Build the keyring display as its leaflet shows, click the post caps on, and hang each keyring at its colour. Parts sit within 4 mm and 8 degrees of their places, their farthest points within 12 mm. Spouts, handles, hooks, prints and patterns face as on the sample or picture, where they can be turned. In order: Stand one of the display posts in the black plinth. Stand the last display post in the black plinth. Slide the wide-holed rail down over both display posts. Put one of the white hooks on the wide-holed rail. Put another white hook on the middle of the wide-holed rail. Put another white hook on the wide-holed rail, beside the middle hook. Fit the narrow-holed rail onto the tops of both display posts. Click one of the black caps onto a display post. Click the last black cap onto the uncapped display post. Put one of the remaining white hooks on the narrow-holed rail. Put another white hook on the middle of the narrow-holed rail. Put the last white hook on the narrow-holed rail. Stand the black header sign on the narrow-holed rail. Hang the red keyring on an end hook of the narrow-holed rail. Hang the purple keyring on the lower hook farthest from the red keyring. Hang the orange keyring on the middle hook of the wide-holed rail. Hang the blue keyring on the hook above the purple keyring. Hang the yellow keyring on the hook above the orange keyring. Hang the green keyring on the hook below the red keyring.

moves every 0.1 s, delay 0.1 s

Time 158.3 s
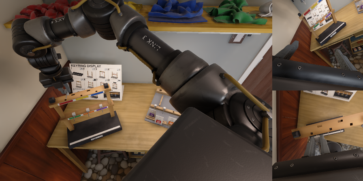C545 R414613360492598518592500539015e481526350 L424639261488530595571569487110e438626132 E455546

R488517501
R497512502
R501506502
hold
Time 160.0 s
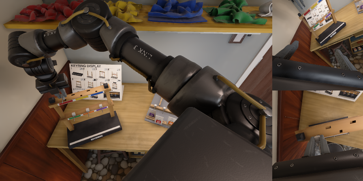C545 R410620360492598519592500539015e474533345 L424639261488530595571569487110e438626132 E455546

R501506500
R500507501
R500507500
R500507500
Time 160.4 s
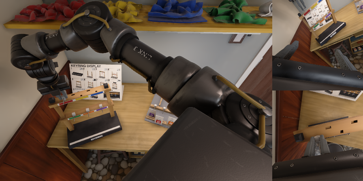C545 R410622360492598520592500539015e474534345 L424639261488530595571569487110e438626132 E455546

R500507500
R500508500
R500508500
R500508500
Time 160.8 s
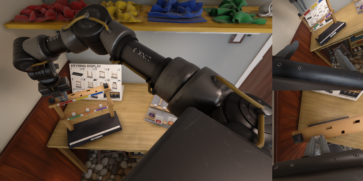C545 R410624360492598520592500539015e473536345 L424639261488530595571570487110e438626132 E455546

R500506500
hold
hold
R500503500
R500502500499500500515
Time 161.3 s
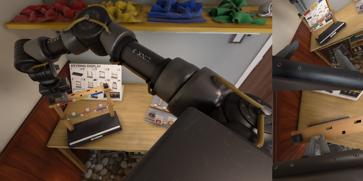C545 R410625360491598520592500539015e473537346 L424639261488530595571570487110e438626132 E455546

hold
hold
hold
R500498500
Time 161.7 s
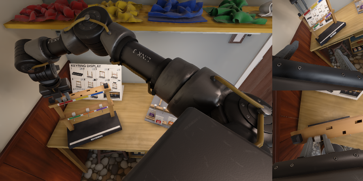C545 R410626360492598519592500539030e473537345 L424639261488530595571569487110e438626132 E455546

R501489498
R503478496
R508468495
R515464495e516469506
